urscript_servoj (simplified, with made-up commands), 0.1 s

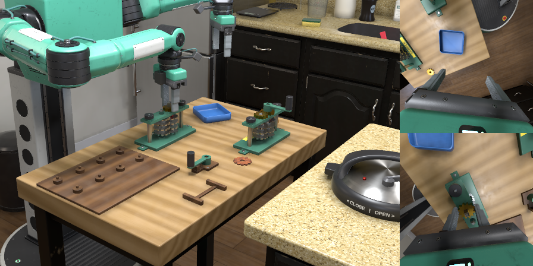R joints 91 17 -91 110 -90 89 18, 467 25 101, 1 0 -100, 96 -27 1, 40. L joints 110 71 -94 126 -76 97 -69, 439 330 208, 1 -1 -100, -82 57 -2, 100. Torso joints 611. Base. Camera 1488 -1197 699, -55 74 -40, 80 60 1
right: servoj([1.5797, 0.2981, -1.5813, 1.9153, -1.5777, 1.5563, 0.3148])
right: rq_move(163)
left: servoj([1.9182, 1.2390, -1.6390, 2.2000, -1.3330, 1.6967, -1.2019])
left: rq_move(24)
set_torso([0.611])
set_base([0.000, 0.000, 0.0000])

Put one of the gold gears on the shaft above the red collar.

right: servoj([1.5947, 0.3016, -1.5661, 1.9167, -1.5559, 1.5693, 0.3130])
right: rq_move(133)
left: servoj([1.9005, 1.1882, -1.6387, 2.1331, -1.3534, 1.6929, -1.2007])
left: rq_move(93)
set_base([0.000, 0.000, -0.0002])
